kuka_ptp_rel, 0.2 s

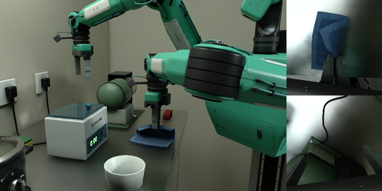R joints 140 -11 118 98 42 74 113, 491 -518 204, 0 0 -100, 0 -100 0, 110. L joints 103 -9 -90 102 -79 86 -122, 347 -184 58, 1 0 -100, -80 -60 -1, 4. Torso joints 544. Camera 820 517 351, -50 -84 -22, -86 51 1

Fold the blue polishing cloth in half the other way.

R: PTP_REL {A1 -0.04, A2 -0.04, A3 0.02, A4 -0.04, A5 0.01, A6 0.02, A7 0.06}
L: PTP_REL {A1 1.77, A2 -1.09, A3 -2.08, A4 -0.36, A5 -1.27, A6 1.88, A7 2.31}
L: GRIP(0.0)
